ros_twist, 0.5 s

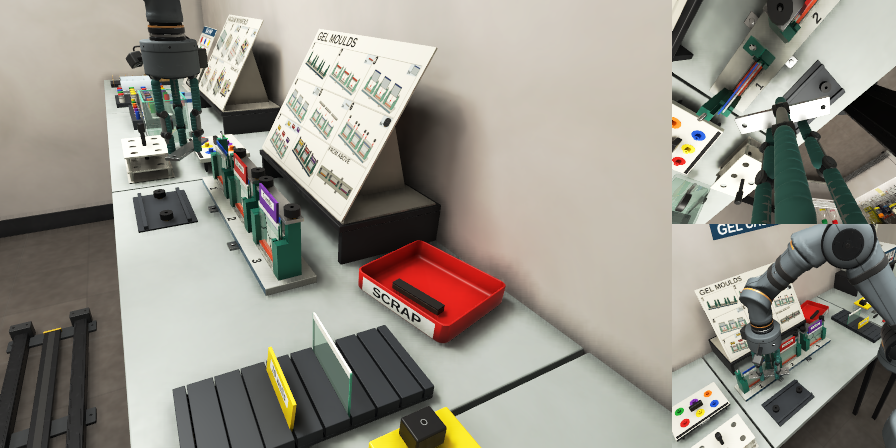R 511 241 128, 0 0 -100, -8 -100 0, 42. Base. Camera 410 -656 399, 40 79 -47, 90 -44 2

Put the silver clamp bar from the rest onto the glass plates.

twist: {linear: {x: 0.148, y: 0.024, z: 0.050}, angular: {x: -0.01, y: 0.00, z: 1.03}}
gripper: {position: 0.034}
cmd_vel: {linear: {x: 0.000, y: 0.000}, angular: {z: 0.000}}
